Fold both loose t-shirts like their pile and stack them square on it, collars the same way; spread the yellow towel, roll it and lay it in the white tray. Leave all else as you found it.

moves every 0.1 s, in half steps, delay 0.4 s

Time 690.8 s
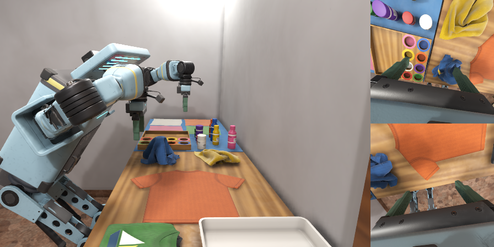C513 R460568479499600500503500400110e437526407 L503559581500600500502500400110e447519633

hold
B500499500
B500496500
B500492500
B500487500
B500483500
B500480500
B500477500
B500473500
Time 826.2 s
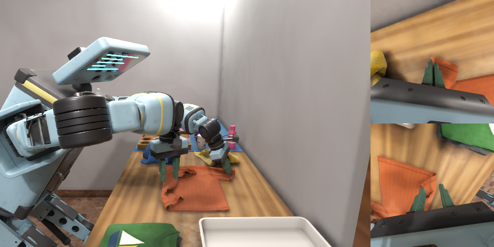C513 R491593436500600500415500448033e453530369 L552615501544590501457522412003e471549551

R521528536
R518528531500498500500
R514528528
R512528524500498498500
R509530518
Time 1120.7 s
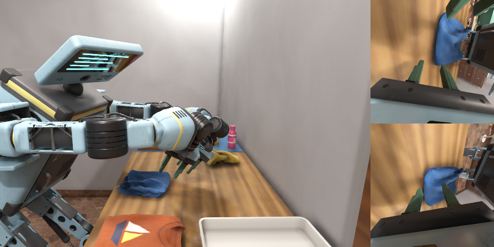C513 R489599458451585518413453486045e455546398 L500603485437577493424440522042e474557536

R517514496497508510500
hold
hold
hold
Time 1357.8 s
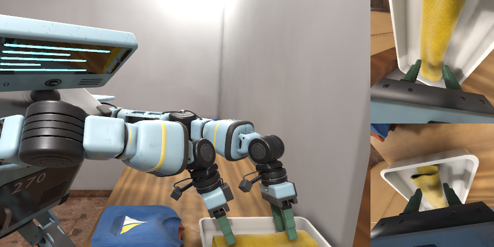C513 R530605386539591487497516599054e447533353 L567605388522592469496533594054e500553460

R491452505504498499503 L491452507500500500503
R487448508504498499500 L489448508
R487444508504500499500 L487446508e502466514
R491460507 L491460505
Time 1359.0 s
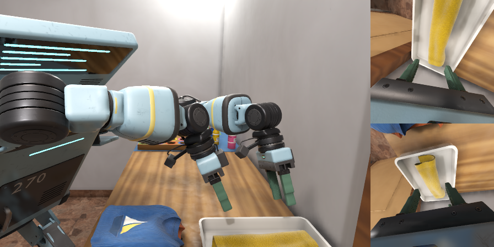C513 R527585388541591492496510599064e442521349 L564584390522592469496533594065e501542465

R462454494503496505505 L471462516502492500505
R460458494501496506500 L469462518502490500500e498470526
R459462492501496506504e478484472 L467464519504490503504e494468523
R455464493503494509500e481494467 L464468521503490505500
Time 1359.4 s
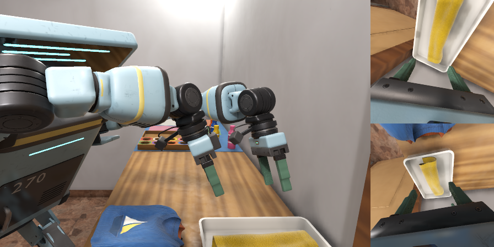C513 R521573387538592494493509599080e438515345 L559574392524593473489530595080e500537468

R451466488502494510504e485504463 L464470525503488505504
R449468488500494510500e483500467 L459470528503486507500
R445472488500494510505e481502465 L455470532503484507504
R441472489500494510500e484512461 L452472535503486507500
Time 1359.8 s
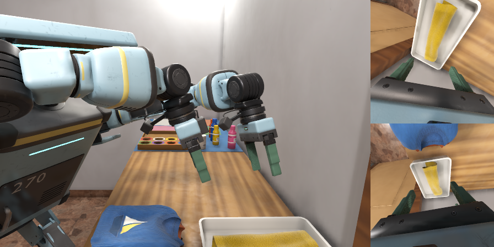C513 R512564386535594497489507599089e433510340 L552566396525594477483528594089e500531474

R437472486500494510504e482510461 L450474539503486507504
R436476484502494510500 L447476542503486507500
R432476483502494510504 L442474546503486507505
R428478483500494510500 L440476547503486507500
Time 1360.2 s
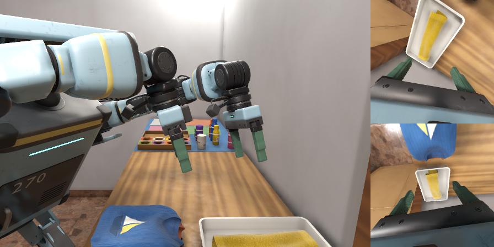C513 R500557383528596500484505599098e429510332 L543560402524595482471525593097e499526480

R426480483500494510504 L438478551503486507504
R422484480500496510500 L435480553503486507500e484484550
R426486481500496510500 L438484551503488507500e483484548
R453492489501496508500 L461490532501492504500
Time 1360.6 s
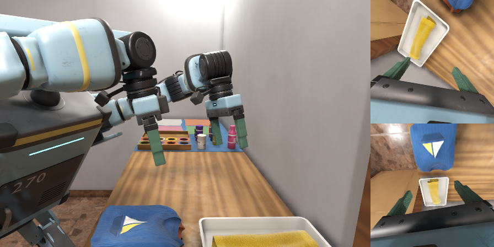C513 R486551380521598502480502598106e424511323 L531554412521597486461521589106e497522490

R484498498 L486496510
hold
L502502498502500502500
L500500500
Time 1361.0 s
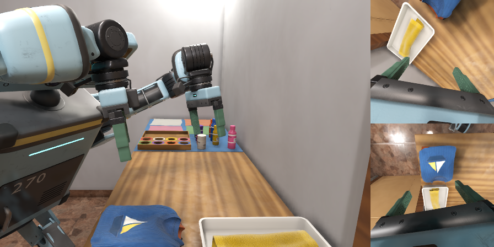C513 R470548376515599503476501597110e415509316 L518550423519598490451518586110e494519501

hold
hold
hold
hold
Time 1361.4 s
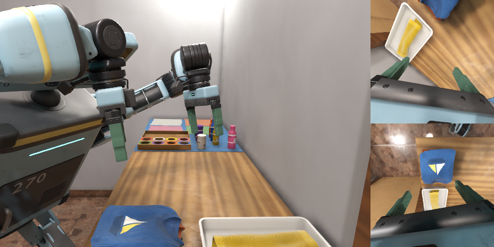C513 R470548376513599503476500597110e414509315 L517550423518598491450517585110e494519502

hold
hold
hold
hold
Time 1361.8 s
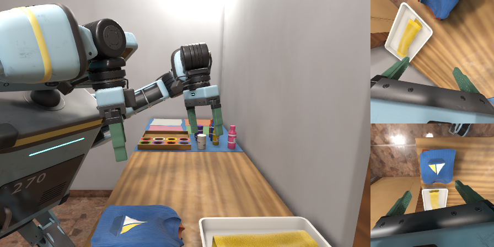C513 R470548376513599503476500597110e415509315 L517550423518598491450517585110e494519502

hold
hold
hold
hold
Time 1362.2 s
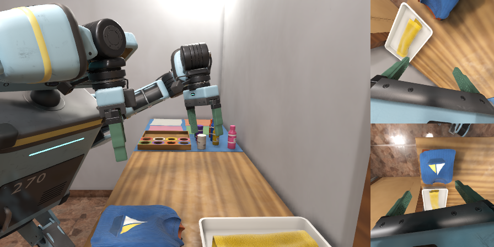C513 R470548376513599503476500597110e415509315 L517550423518598491450517585110e494519502

done
